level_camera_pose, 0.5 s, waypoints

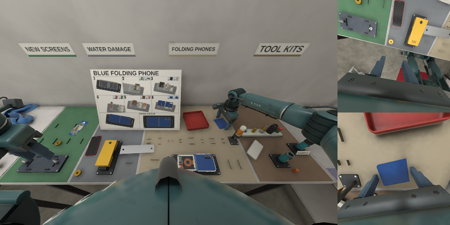R 331 543 441, 0 100 0, -23 0 97, 87. L -383 326 140, 0 100 0, 100 0 1, 46. Base. Head 0 46. Camera 1357, 0 72 69, 100 0 0
R583636360500600500477500597087 L404582285500600500600500501046 B500500500 E500500

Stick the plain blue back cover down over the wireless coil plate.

R583637360501600500477500597069 E501500
